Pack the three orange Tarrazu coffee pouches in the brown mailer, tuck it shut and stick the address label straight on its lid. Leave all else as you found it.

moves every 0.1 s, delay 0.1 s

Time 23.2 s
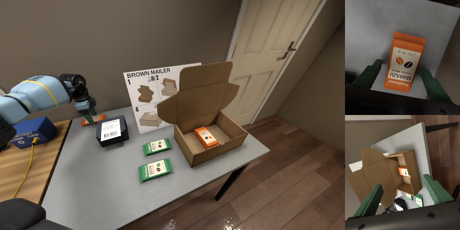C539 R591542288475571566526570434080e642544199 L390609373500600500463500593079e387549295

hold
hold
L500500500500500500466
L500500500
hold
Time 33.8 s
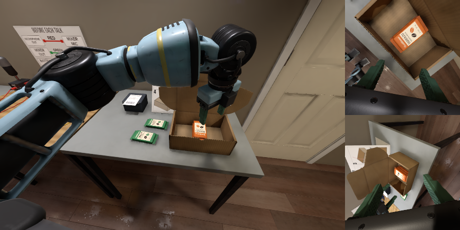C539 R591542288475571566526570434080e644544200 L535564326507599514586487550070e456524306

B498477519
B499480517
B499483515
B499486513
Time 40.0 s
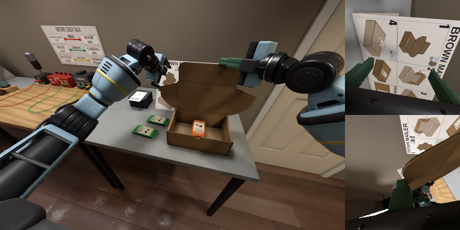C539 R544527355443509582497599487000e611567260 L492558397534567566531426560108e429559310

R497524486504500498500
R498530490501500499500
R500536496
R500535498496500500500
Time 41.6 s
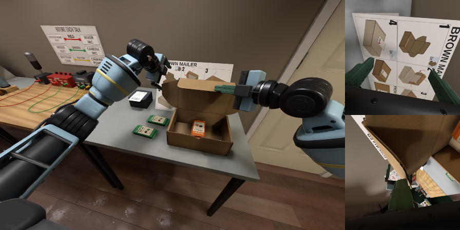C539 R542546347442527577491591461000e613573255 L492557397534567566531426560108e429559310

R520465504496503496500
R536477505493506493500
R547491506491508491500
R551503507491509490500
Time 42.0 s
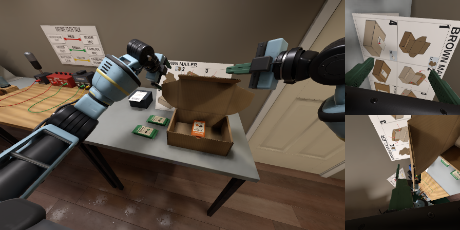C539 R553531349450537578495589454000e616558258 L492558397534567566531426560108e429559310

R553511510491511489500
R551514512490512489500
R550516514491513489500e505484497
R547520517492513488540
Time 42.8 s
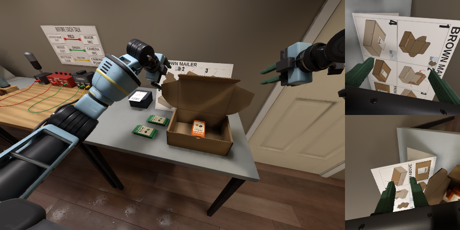C539 R593547363492565575501576435044e615550260 L492557397534567566531426560108e429559310

R492527523499504496540
R485517514500502498540
R488508507500501500528
R495503502
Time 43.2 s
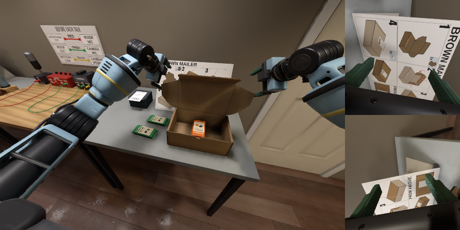C539 R590557372499567574501574433101e609552265 L492557397534567566531426560108e429559310

hold
hold
R499500497 L500502495
R497501493 L500504489
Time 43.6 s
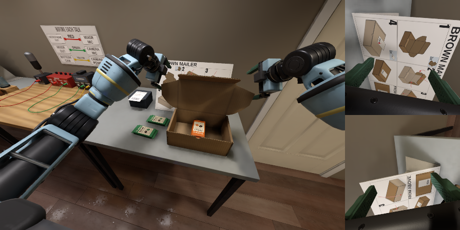C539 R590557372499567574501574433108e609552265 L492557396534567566531426560108e428560310

R495501488 L500503485
R492500484e510502492 L500500482
R490500483e510500492 L501500481
R488500484 L502500480
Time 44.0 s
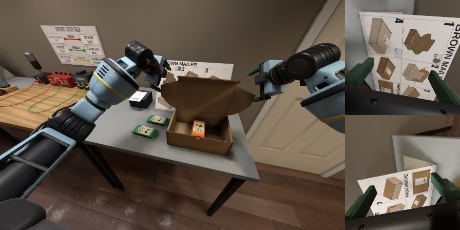C539 R588557367499567574501574433108e612553262 L492558390534567566531426559108e425562309

R488500484 L504500480
R487500484 L505500480
R485499486500500501500 L507500480
R484499487 L509500481
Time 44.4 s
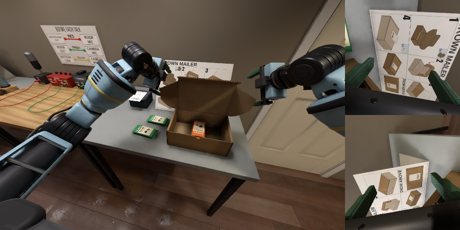C539 R583557359499567574502574433108e616555258 L492558381534567566531426559108e421565308

R482500489 L511500483
R482500492 L513500484500500499500
R480500494500498501500 L515500485500502499500
R479500496500496501500 L516500487500504500500
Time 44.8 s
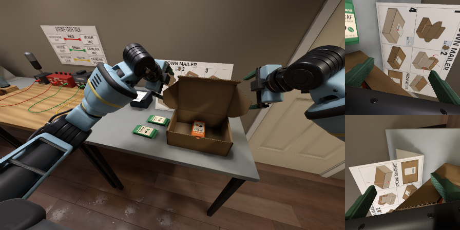C539 R576557355499567574502574433108e615556259 L497558374534567566531426559108e423567308

R479500498500492500500 L518500489500509500500
R479500499500487500500 L519500490499513499500
R479499500500484501500e499500501 L518500492499515499500e505505499
R481499501500484501500e499499501 L518500493500516500500
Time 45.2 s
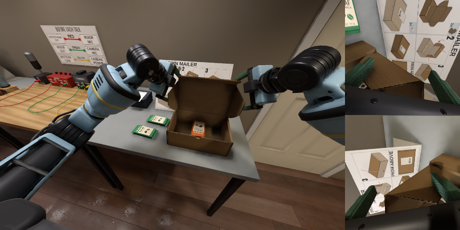C539 R567557354487567573512574434108e614556260 L504558369544567560540426554108e425567308

R484500502501486501500e498500502 L516500494500515500500
R487500503501488501500 L512500496500511499500
R492500502 L508500498500506499500
R498500501500498500500
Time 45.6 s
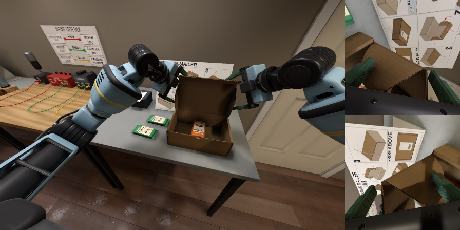C539 R561557355474567570524574438108e613556261 L510558367554567551549426545108e426567308

R500500500
hold
hold
R500501497502501500500 L500501498502500499500
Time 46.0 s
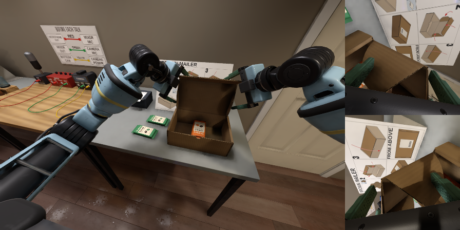C539 R560557355473567569526574438108e613556261 L511558367555567549550426544108e426567308

R500502493505501499500 L499502494505500498500
R499503489507500499500 L498503489507500498500
R499504485508500499485 L497505485508501498484
R499506483508501499500 L496507484507501498500
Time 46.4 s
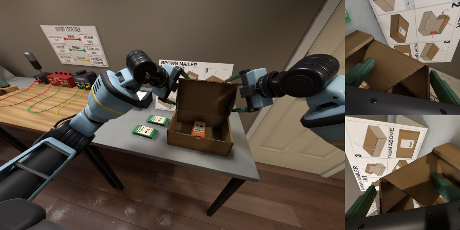C539 R560558350474561575527579445104e617560256 L510559362558560556548420536106e421572306

R499507483506500499478 L494509484505500499476
R499508484505500499500 L492513485504499500500
R499509485504500499491 L492515486503499500489
R498509485504500499500 L493513486503500500500
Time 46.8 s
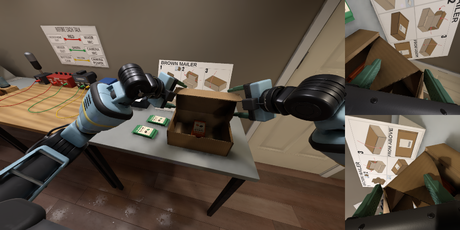C539 R559562342476554580528583452073e622565250 L507562355559554561546416529074e415577302

R498509485505500499492 L493512486504500499491
R498509485505500499500 L494512486504500499500
R498510486504500500493e507506486 L494514486504500500492
R498512486504500500500 L494513486504500499500
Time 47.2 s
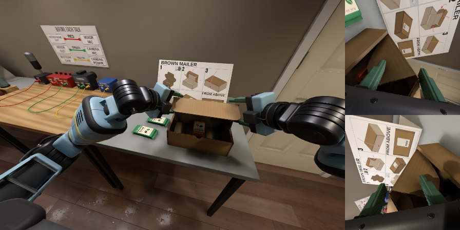C539 R559566335476549584530586458059e625569244 L505567349559549564545414523058e409583298

R498512486504500499493 L494514487504500499493
R498513487504500499500 L495514488503500499500
R499514488503500499487 L495515489503500499490
R500514491502500500500 L495514491502500499486
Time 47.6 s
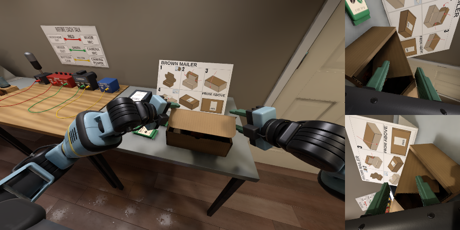C539 R558571330477545587531588463045e627572239 L503572344560545566544412519046e405586294

R501513493 L495513494501500500500
R507506496 L492506500
R516496499 L485497506500500500497
R526488501498500501500e514482486 L476486510499500500500
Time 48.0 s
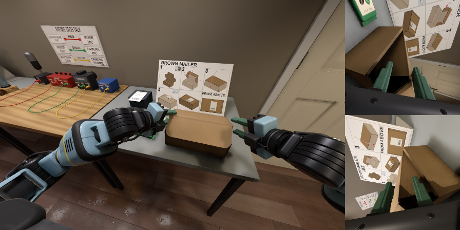C539 R560574327477543587531588464039e628575234 L500575342560543567544412517037e401589289

R533482504496500502471e515476486 L471477510498500499473
R530482517490501505500e505478504 L480466501494500496500
R518486535481501509462e491481532 L495457489489500493478
R506490543476501512500e479482549 L508458484487501492500
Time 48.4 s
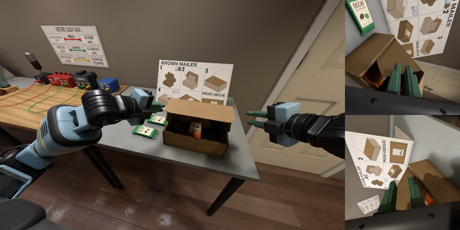C539 R573567335474555579523583450009e631564236 L490560343563545563538411525000e394579292

R496491542475502512500e471481553 L515464483488501492500
R489491538477503510500 L520471483489501493500
R483492534478504508500 L524480484490502495500
R479493532479505508500 L527487485491502496500
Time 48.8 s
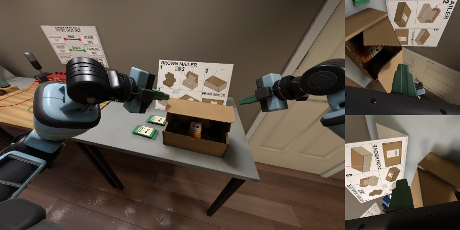C539 R571564351467573560510566425000e621558253 L498548336569548555530413539000e402575298

R473497526479506508500 L530493486491501495500
R468502519479507508500 L532499485490501494500
R463506513478509508500 L534505484490501494500
R457512506475510509500 L537512484488500494500
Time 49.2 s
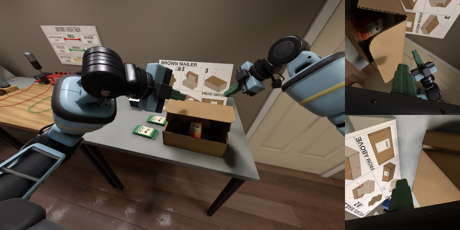C539 R556563362459585534492533406000e594545274 L513547328574550545524418552000e418574304

R455516499476510510500 L537516485488499493500
R461517495480509508500 L531516488490499494500
R473513494486507505500 L522513491493499496500
R486506496493504502500 L510506495
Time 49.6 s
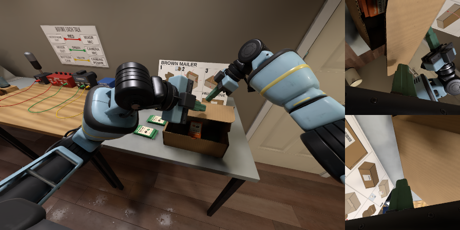C539 R539570360452587513478502403000e576542280 L527554323578550538516426565000e429580304

L502501498499500499500
L500500500
hold
R499501499 L498499500
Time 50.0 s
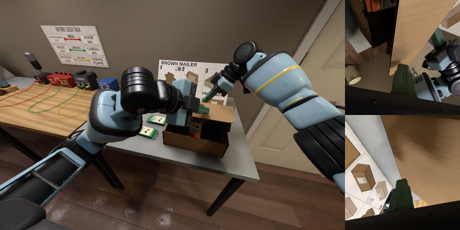C539 R538570360452587512476500403000e576543280 L528554323578550538516426566000e429580303

R494504495500501500500 L494498501500502500500e496502499
R490506491500502500500 L490499501
R490508489500502500500e517514495 L490503500500502500500
R492508489 L493507499
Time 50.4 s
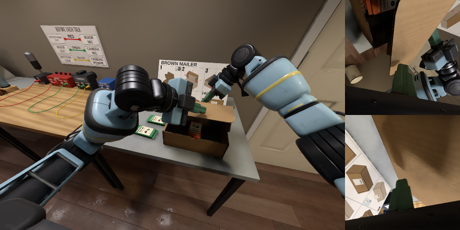C539 R535572357452587513474500403000e579546280 L525553323579550536517426565000e427581303

R495508491 L496513497
R497506494 L498517495
R498505495 L498518495
R499504497 L499518496
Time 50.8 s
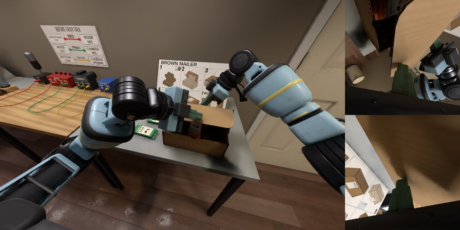C539 R533575353452587513474500403000e584551278 L523560321579550535517426565000e423586300

R499503498 L500518500
R499503498 L501518503
R499504498 L501518504
R499504498 L501517504
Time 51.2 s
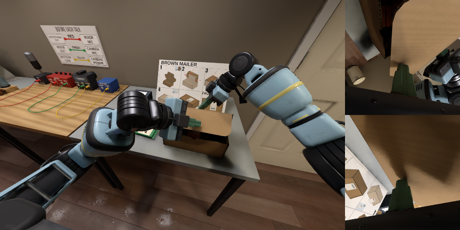C539 R533576353452587513474500403000e585552278 L523568322579550535518426565000e420590296

R499503498 L501517506
R500503498 L502516508
R499504498 L503513512
R499505498 L503512512
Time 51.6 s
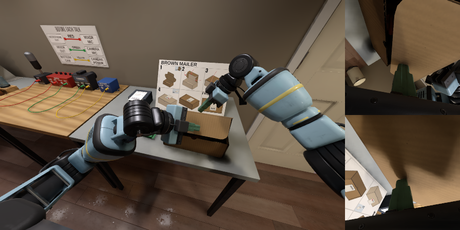C539 R532577352452587513474500403000e586553277 L524574324579550535518426565000e419593294

R499508496 L501512506
R499510496 L500513500
R499511496499501500500 L499511498
R499510497 L499508497
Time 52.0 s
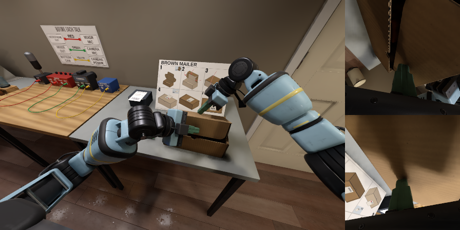C539 R532579350452587514473501404000e587555276 L524580325579550535518426565000e418596292

L499503499501500500500
hold
hold
R500507499 L500500501
R499508499499499500500 L500502500
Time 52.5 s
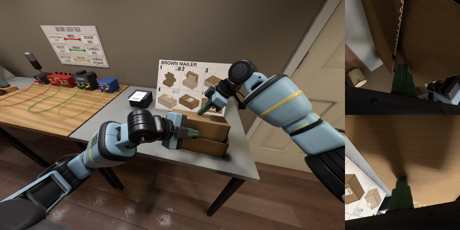C539 R532580350452586514473500404000e588556276 L524582325579550535518426565000e417596291

R499510498 L499502498
R499512498 L499501497
R499513498 L499499495
R499513499 L497496493
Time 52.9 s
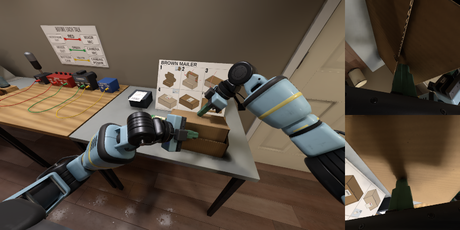C539 R532582350451586513474500404000e588558276 L523583323579550535518426565000e416597290

R500513500 L490492489501499499500
R500511501 L480487488502499499500
R500511501 L468484501504500498500
R500511502 L459483517505500497510
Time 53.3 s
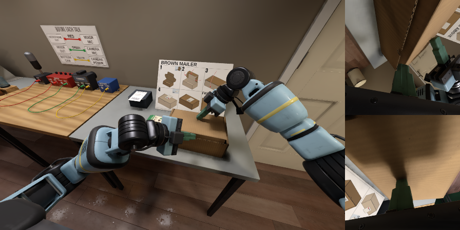C539 R531586349451586512474499403000e588560275 L517578319579548537516424563000e408596288

R500511502 L455485526506499497508
R501509502 L456488529506499497510
L457492532506499497500
R501508502500500499500 L458496535506499497512e467487480
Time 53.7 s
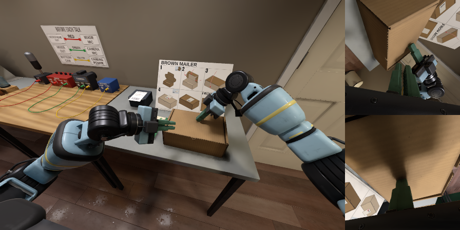C539 R531588349451586513474500403000e588561275 L497572330581541542512418556015e389589281

L459500537505499497500e473489482
L461503539505499497508
L462506540506499498500
L463508541506499499506
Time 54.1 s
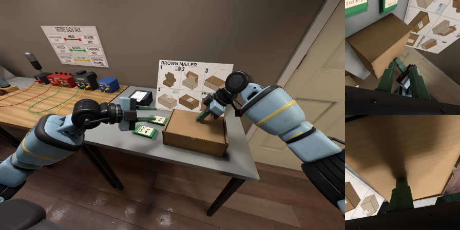C539 R531588349451586513475500403000e588561275 L479572346582533547508413549030e379584275

L463510541505499499500
L463510541505499499500
L464510540505499500500
L464511540506499501500
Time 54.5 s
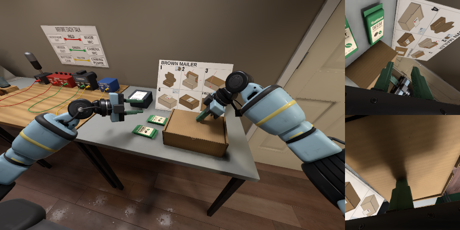C539 R531588349451586513475500403000e588561275 L462576364582528550506409542036e379585274

L464511541506499501500
L465510540505499501500
L469509535504499502500
L475508527504499502500
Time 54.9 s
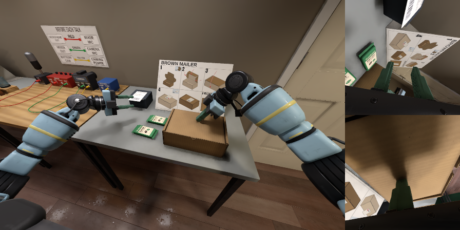C539 R531588349451586513475500403000e588561275 L446580381581525553506406534036e385586280

L487505516
L497502506
hold
hold
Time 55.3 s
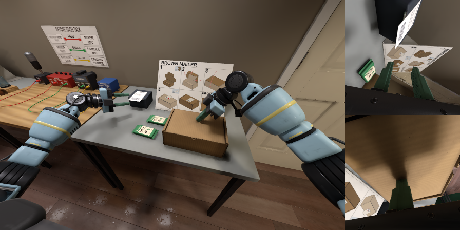C539 R531588349451586513475500403000e588561275 L441581386581524554507405531036e387586282

hold
hold
L499502502
hold
hold
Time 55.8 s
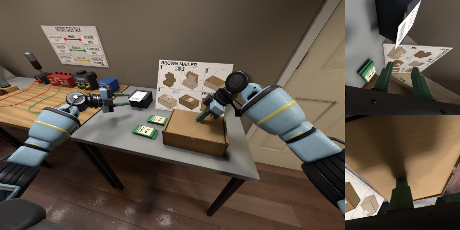C539 R531588349451586513475500403000e588561275 L441582386581524554507405532036e387586282

hold
R501502502 L501510506
R502495502 L502519512500501500500
R503485504 L505519520
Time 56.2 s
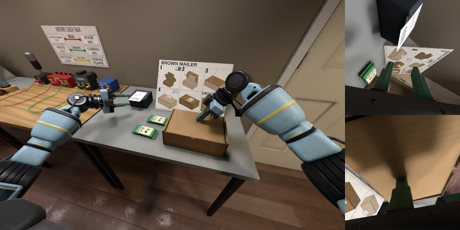C539 R532587349452587513474500403000e588560275 L441586388581524553507405532036e390587283

R503476505 L506512527
R504475506 L506506525
R505476508500499500500 L504502520500499501464
R506481508 L502500511
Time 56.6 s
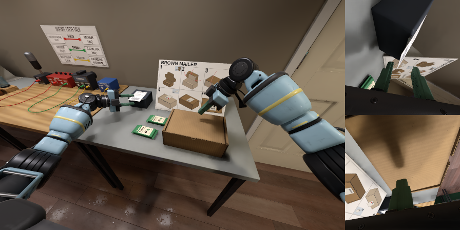C539 R533578351452587513474500403000e586555277 L444589398582524553507405531036e398584291

R505487506
R502493503 L499501500500500500500
hold
hold
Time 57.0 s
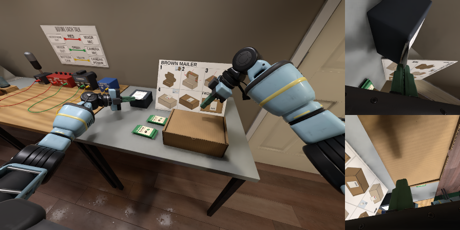C539 R535573354452587512475500403000e584550278 L444589399581524553508405531000e401583293

hold
hold
hold
hold
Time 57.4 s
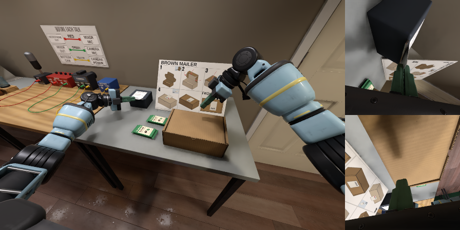C539 R535573354452587512475500403000e584550278 L444589399581524553507405532000e401583293

hold
L500499499
hold
hold
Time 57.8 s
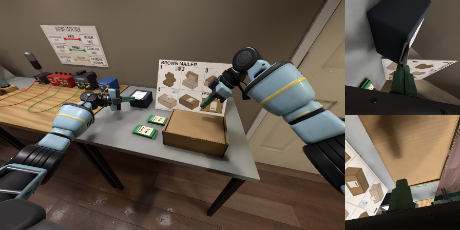C539 R535573354452587512475500403000e584550278 L444589399581524553508405531000e400583293

hold
L500491500
L500480499
L499468497
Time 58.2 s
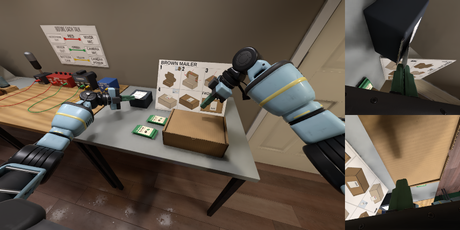C539 R535573354452587512475500403000e584550278 L444585399581524553508405531000e399582293

L500461495
L508463488
L518470480
L528482471499500499500
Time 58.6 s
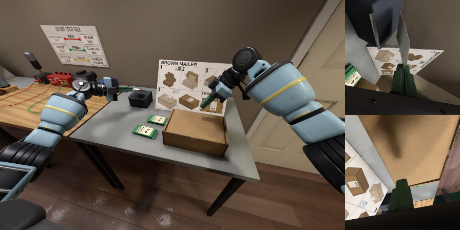C539 R535573354452587512475500403000e584550278 L448569394581525553508405531000e393578291

L535492465499501499500
L538497462e489511484
L537498462499501500500e491509487
L537499462498501499500
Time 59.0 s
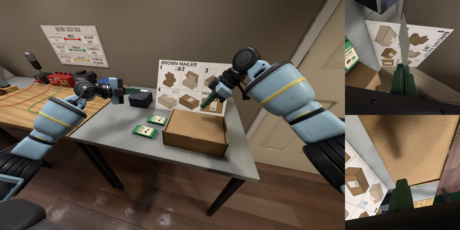C539 R535573354452587512475500403000e584550278 L463567378581525553508406533000e388583285

L538499463
L538499463498500499500
L538500463
L539501464498501500500
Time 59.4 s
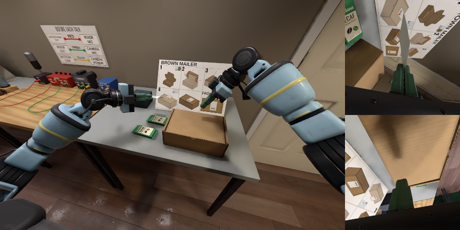C539 R535573354452587512475500403000e584550278 L480567362581526552507407535000e387584282

L541500467498501500500
L543499470
L545499472499501500500
L546498475
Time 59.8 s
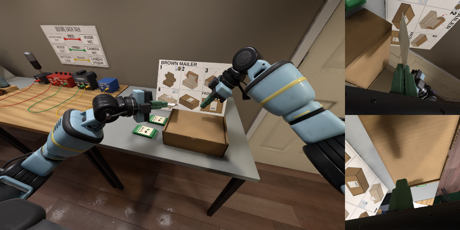C539 R535573354452587512475500403000e584550278 L499566348582527551508407537000e397590286

L547498478
L549498481500501501500
R500501500 L549499482501501501500
R499506498e505501498 L543505483
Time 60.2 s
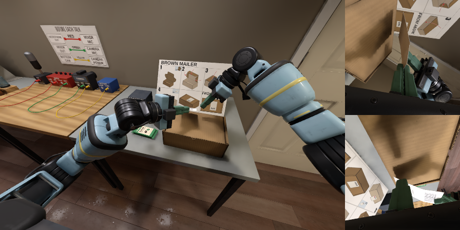C539 R535573354452587512475500403000e584550278 L521566340582528550509407537000e416595291

R498511496e507506497 L535513483
R498517495 L519525485
R497521495 L503533487500501500500
R498520497 L497530489
